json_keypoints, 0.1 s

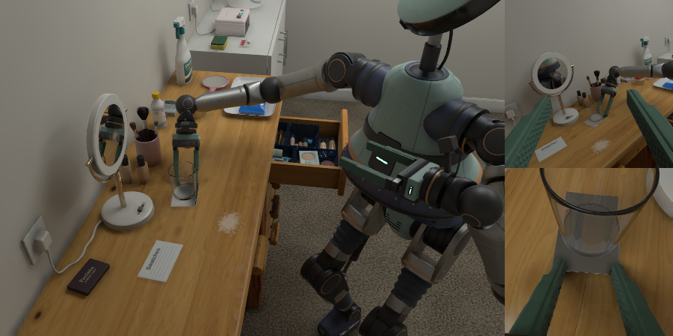R 470 -456 15, 39 53 -76, 80 -60 0, 48. L 392 118 412, 15 -99 -7, -99 -14 -9, 80. Camera 989 567 939, -48 -63 -62, -80 60 1
{"right": {"points": [422.9, -519.1, 105.6, 442.3, -435.7, 15.0, 496.8, -476.4, 14.6]}, "left": {"points": [374.5, 236.6, 420.1, 343.1, 111.1, 407.3, 441.6, 125.4, 416.3]}}

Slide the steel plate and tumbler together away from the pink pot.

{"right": {"points": [449.0, -496.8, 104.6, 460.3, -411.6, 14.2, 518.1, -447.4, 13.3]}, "left": {"points": [375.0, 236.6, 420.1, 343.5, 111.1, 407.3, 442.1, 125.3, 416.3]}}
